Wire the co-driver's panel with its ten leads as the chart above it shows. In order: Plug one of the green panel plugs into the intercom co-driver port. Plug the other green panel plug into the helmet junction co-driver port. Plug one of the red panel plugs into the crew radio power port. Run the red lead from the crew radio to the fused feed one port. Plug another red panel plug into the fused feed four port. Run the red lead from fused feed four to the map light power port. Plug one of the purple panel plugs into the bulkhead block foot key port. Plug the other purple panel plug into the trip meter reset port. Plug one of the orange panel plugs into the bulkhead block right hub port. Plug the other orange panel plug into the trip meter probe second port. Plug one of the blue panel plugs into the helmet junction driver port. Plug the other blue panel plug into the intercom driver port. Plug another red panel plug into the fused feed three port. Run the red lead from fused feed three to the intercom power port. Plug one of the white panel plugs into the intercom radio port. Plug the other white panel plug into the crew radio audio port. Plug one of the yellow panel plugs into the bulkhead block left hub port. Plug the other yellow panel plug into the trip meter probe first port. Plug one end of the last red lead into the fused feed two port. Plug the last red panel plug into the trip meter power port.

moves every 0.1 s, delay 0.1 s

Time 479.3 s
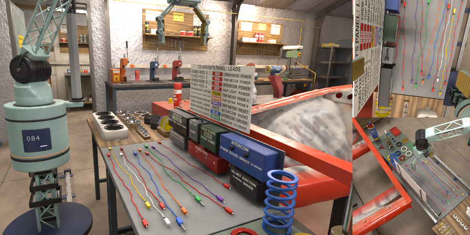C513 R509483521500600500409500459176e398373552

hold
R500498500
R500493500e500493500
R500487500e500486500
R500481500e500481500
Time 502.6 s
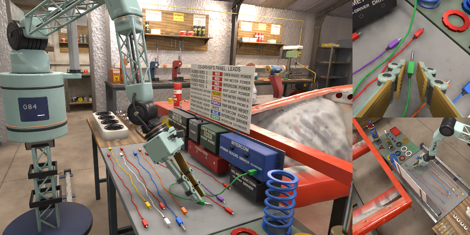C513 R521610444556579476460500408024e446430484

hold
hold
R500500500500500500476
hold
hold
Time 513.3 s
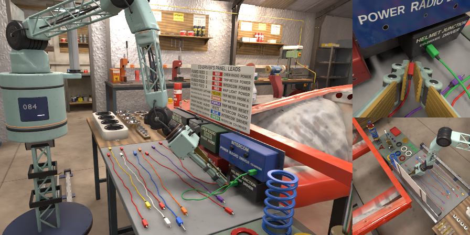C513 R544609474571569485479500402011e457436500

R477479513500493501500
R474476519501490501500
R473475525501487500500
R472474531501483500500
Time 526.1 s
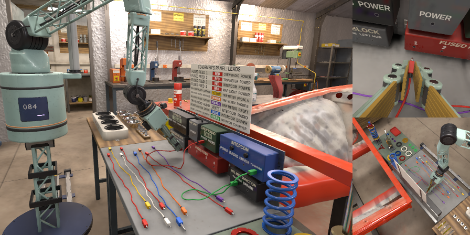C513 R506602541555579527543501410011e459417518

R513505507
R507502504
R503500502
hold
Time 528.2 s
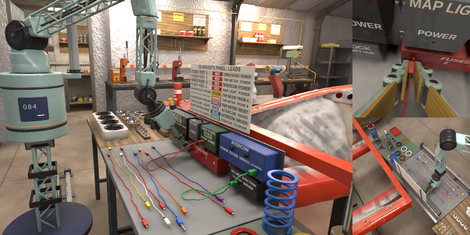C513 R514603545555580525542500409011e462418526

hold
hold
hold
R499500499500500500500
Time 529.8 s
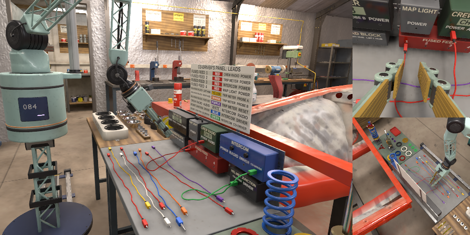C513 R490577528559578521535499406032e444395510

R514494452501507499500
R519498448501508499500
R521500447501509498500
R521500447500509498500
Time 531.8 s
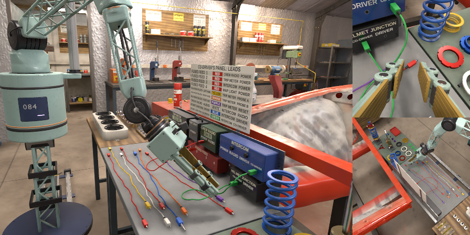C513 R533598434570570486479502402032e438430475

R505505501
hold
hold
hold
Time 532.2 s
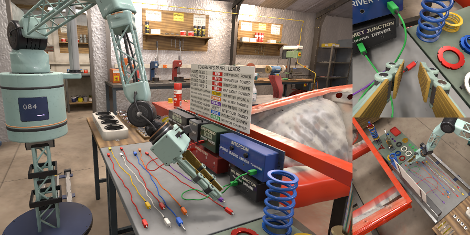C513 R534600434570570484477501403032e440432476

hold
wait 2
R501500500
hold
hold
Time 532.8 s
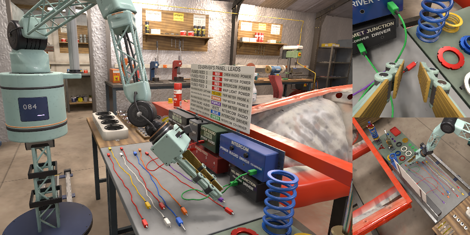C513 R534600434570570483477500403032e440432476

hold
R504504500
R508508499500501500500
R514514498500502500500
R518518498499503500500
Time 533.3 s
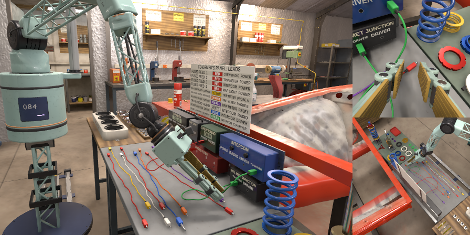C513 R537602434570570483476501403032e442436477

R517520498
R514518498499502500500
R507513498
R504509499
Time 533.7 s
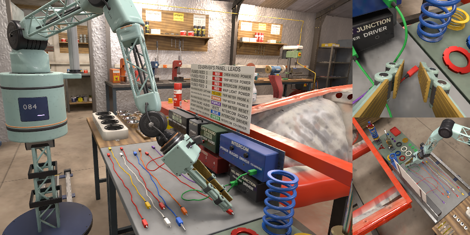C513 R543609433569570481474500404032e445443479

R502504500
R501501500
hold
R500500500500500499468
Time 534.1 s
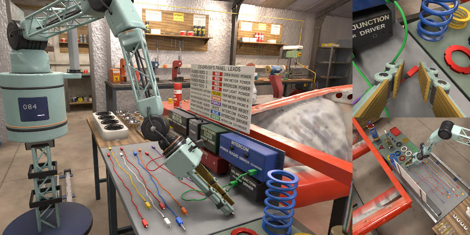C513 R544612433569570481473500404032e446446479

hold
hold
hold
hold
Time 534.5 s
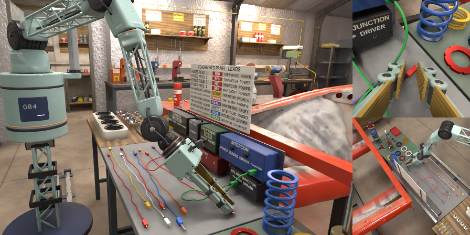C513 R544611433570569480473500404019e446446479

hold
hold
hold
R498498500
R496496501
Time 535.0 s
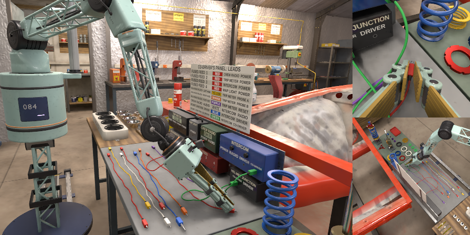C513 R544612433570569481473500404011e446446479

R491492500
R486489498
R480486493
R475485489501498501500
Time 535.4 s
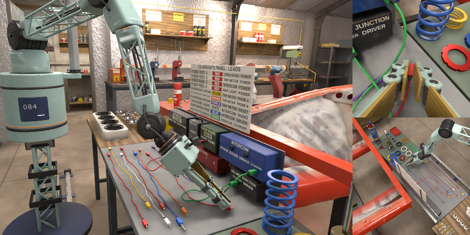C513 R541608433570569480473500404011e444442478

R467487484501496501500
R461488481501494500500
R455490479501493500500
R452493479501491500500
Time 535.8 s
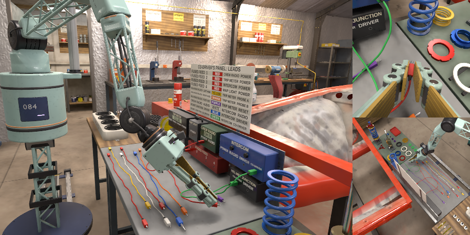C513 R527602426570569482477499403011e435434470

R450495481502491500500
R450497485502491500500
R456495495501491500500
R463492507501491500500
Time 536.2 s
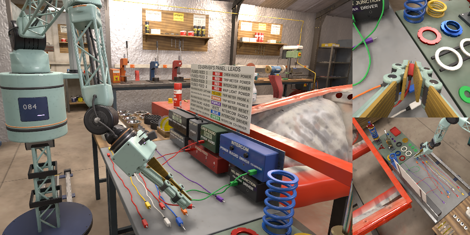C513 R504599418572569492489499401011e417429453

R474488522501491501500
R483484535501490501500
R489483545501490501500
R492481550502491501500
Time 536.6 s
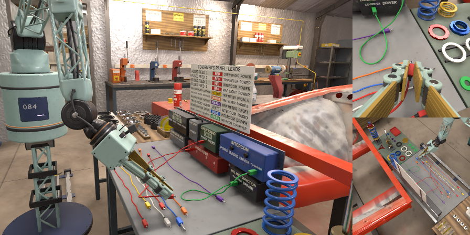C513 R493594429572569500501498400011e413420454

R497481552502491500500
R502482552502490500500
R508485551502490500500
R514487551502490500500
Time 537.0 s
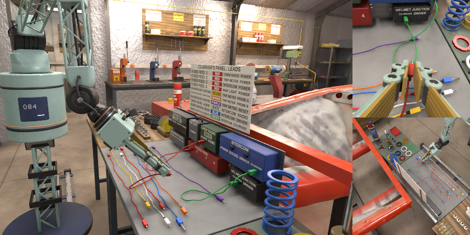C513 R492586448572569507511499401011e416412460

R520490550501490500500
R525493548501490500500
R528500543501491500500
R530508538501492500500
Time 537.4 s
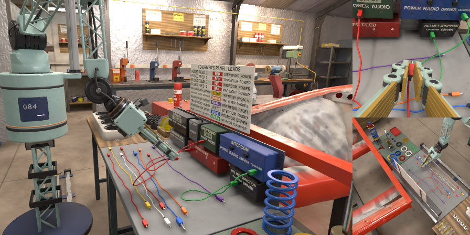C513 R500582470570570517524499403011e424407471

R532518531501493499500
R534525525501493499500
R534531519501494499500
R533532516500496499500
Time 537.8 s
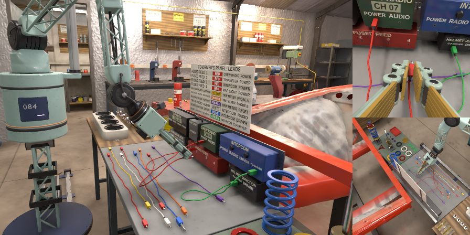C513 R513589484567570526535501406011e435415479

R530527514499497499500
R527522512499498499500
R523515510499499499500
R518509508
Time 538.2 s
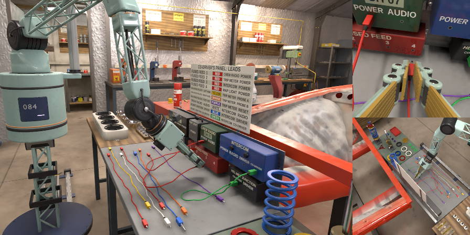C513 R528601491565570531542501409011e446430485

R511504506
R507501503
hold
hold
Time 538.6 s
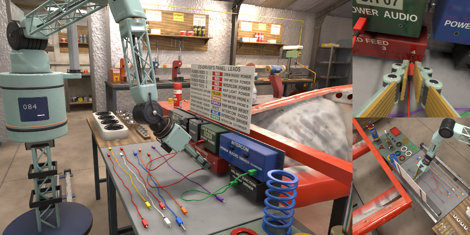C513 R533603493566569530541500409011e448432487

hold
hold
R502501500
R504501501
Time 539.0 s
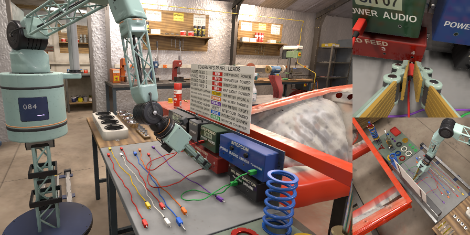C513 R533603493566569530541500409011e448432487

R506500503
R507500504
R508500504
R509500504
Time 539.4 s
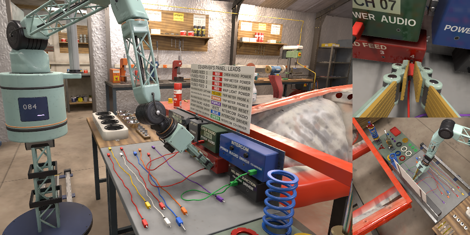C513 R536603494566569530541500409011e449433489

R509500504
R509500503
R508500503
hold
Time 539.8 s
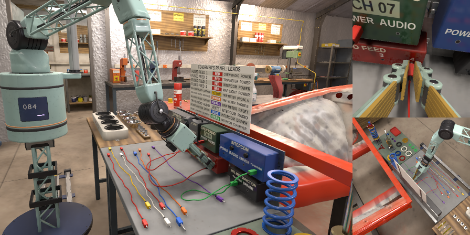C513 R537603495565570530541500409011e450432490

hold
R503500500501499499510
R502500500501499499511
R501500500
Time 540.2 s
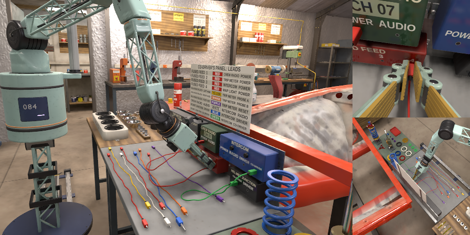C513 R538603495564570530542501409014e450432490

hold
hold
hold
R497499498
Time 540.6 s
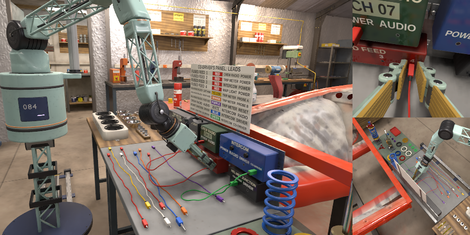C513 R537603495565569531542500409022e450433490

R492496496
R484491493
R478487490
R471481487500499500500
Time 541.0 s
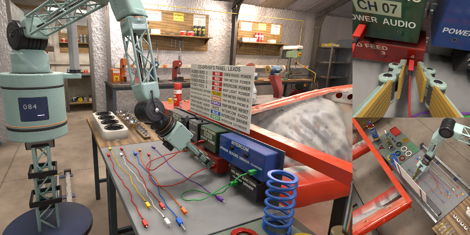C513 R533600493566569530542500409022e448430488

R466475484500497500500
R464469484500495501500
R463468484501493502500
R462471488501490502500
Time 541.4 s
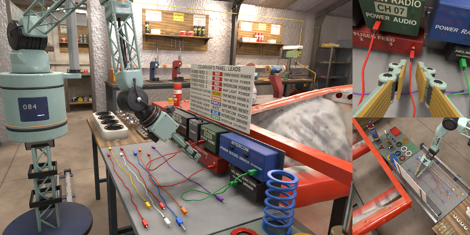C513 R516587485564570532546499411022e435415479

R461477492501488502500
R461486500501486502500
R461496508501483502500
R464503517500481502500
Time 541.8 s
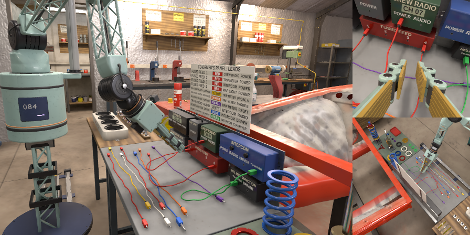C513 R499580485556571543562499421022e426408472

R468506526500480503500
R472505535499480503500
R476503540499479503500
R478501543499479503500
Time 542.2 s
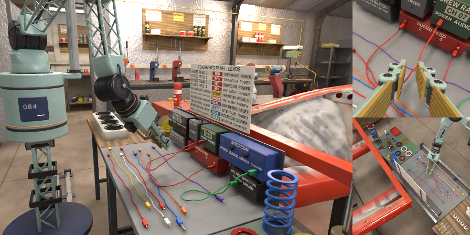C513 R487582498541573555581498442022e427407474

R479501544499480503500
R479501545499480502500
R479501545499479502500
R480504543499479502500
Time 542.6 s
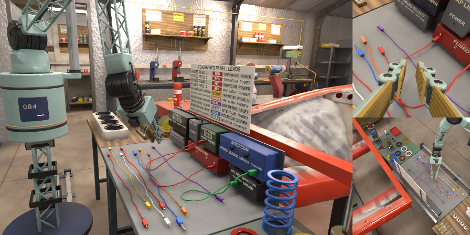C513 R478582517523575562594498467022e434405484

R483508542499479502500
R487515540499480502500
R490521538498480502500
R492527534498481502500
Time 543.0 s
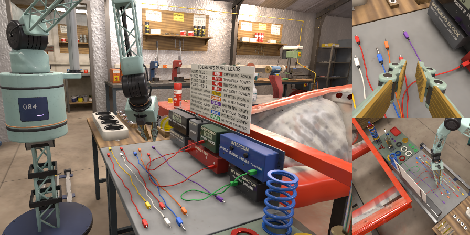C513 R471588535503577563600499496022e444408496

R495530530498482501500
R496528523499485500500
R497524517499488500500
R497517510499492500500
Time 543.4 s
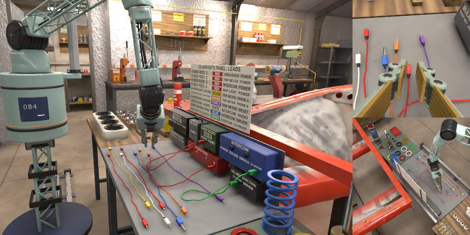C513 R469600545488578561598500519022e454419506

R499511506499496500500
hold
R500501501
hold
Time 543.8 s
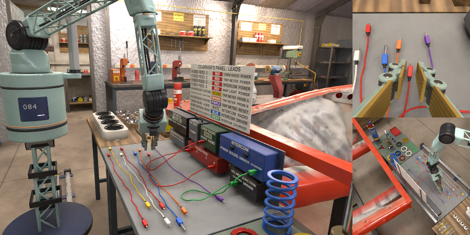C513 R469603547486578560597500522022e456422508

hold
R500505500500499500500
R500510501500498500500
R500516501500498500500
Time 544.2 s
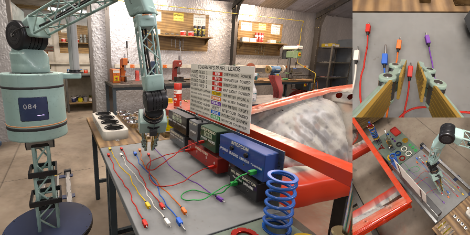C513 R469605547485578560597500524022e457424508

R500518501
R499516501499499499500
R500510500
R500504500
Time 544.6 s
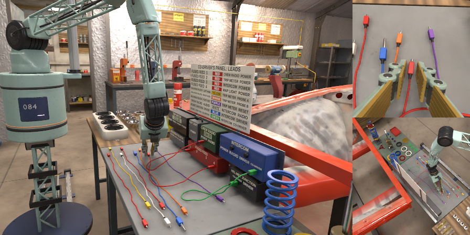C513 R469611547484579560597500526022e459430508

hold
R500500500500500500500
R500500500500500500490
R500500500500500500478
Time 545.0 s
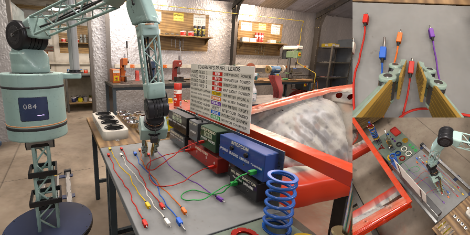C513 R469612547484579559597500526022e459430508

hold
hold
hold
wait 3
R500497500
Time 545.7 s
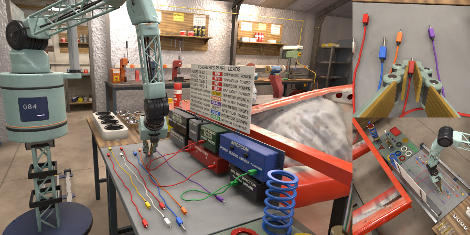C513 R469612547484579559597500526011e459430508

R500492499500501500500
R501483496500502500500
R502476492500503500500
R504468486500504501500
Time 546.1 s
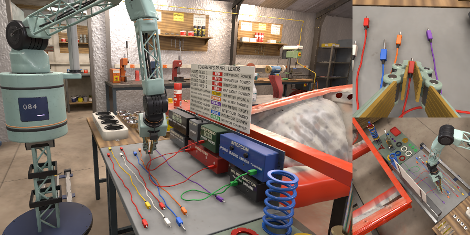C513 R469605545487579559597500523011e456423507

R505463480501506501500
R501465476501508501500
R495472478501509500500
R484486486501511500500
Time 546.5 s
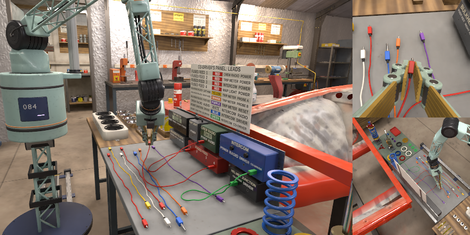C513 R470591536494580560599500511011e447410501

R472500494501513501500
R461513502501514500500
R454520507501515500500
R456518504500516501500
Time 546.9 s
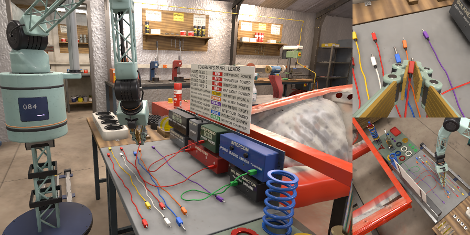C513 R454595536507579562599499489011e441410489

R463511495499515501500
R475501483500515501500
R487492474500515502500
R503483471500515502500
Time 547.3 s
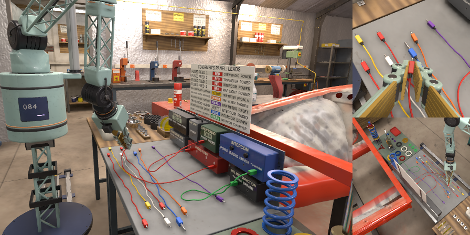C513 R443596530522579558594500465011e431411476

R518479474500515501500
R532478485500515500500
R542480495500516500500
R550481504499516499500
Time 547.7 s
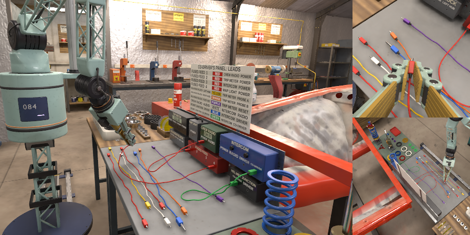C513 R455587523533579552583502445011e428402479

R553481507499516498500
R554480509499517498500
R554481509500517498500
R554484510500516498500
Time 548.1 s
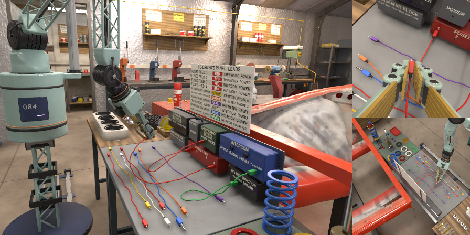C513 R474579526542580543570502429011e433395491

R552489510500516498500
R548498512499515498500
R544506513499514498500
R539513514499512498500
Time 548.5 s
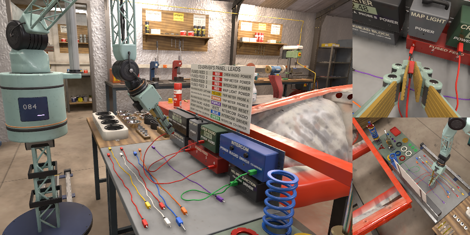C513 R498577531551580532551502414011e443392510

R533515514499509498500
R527511512499506498500
R521506510499504499500
R514502507
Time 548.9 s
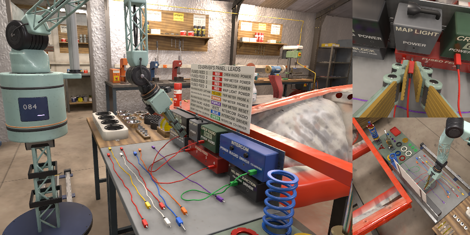C513 R510582536555579527543501410011e450398519

R508501504
R503500502
hold
hold
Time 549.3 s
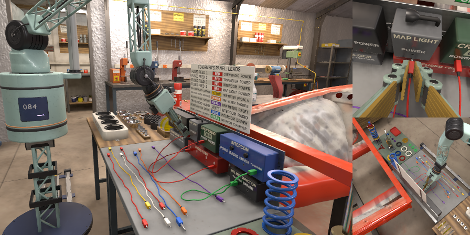C513 R513582537555579526542500409011e451398521

hold
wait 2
R501501501
R503501502
R506500502
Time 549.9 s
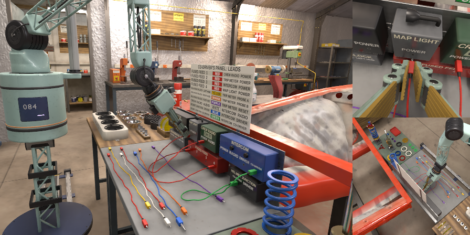C513 R513582538555579526542500409011e451398521

R508499503
R509500504
R509500505
R510500504
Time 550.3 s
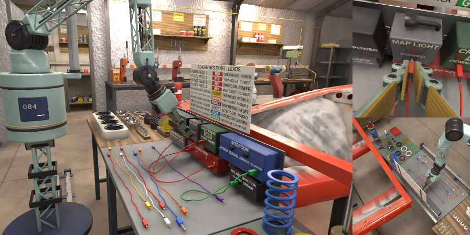C513 R516582539555580526542500409011e452398523

R510500504
hold
hold
R503501501501500498510
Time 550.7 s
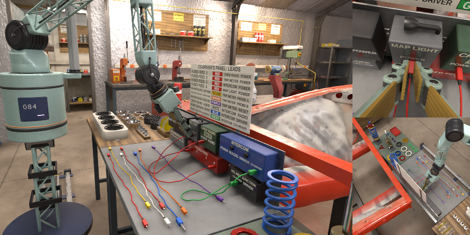C513 R517582539554580525542500409011e452398525

R502501501501500498511
R501501501
hold
R500500500
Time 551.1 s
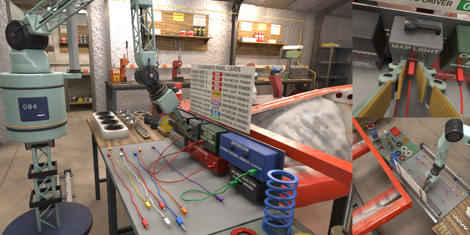C513 R517582540555579526542500409022e453398524

R499499499
R498496499
R495492498
R489487496500498500500
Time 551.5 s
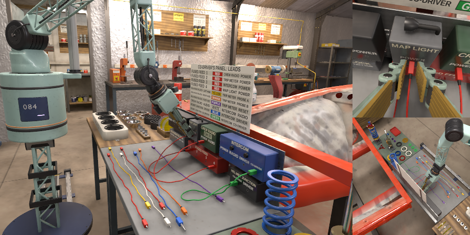C513 R516580539556579526542500409022e452397524

R484484495500496500500
R478482496500492500500
R474485500500489500500
R471491503501485501500
